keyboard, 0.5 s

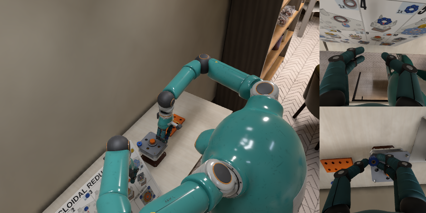R 9 942 791, 0 100 -1, -59 -1 -81, 17, tips 0 -18 145, 12 17 146, -12 16 146. L -139 864 490, 1 100 0, 58 -1 81, 39, tips 0 29 145, 12 -27 147, -12 -27 147. Base. Camera 1082, -2 69 73, 100 2 0

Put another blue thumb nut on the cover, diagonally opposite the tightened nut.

R> a1 f5 w1 k1 j1 x15
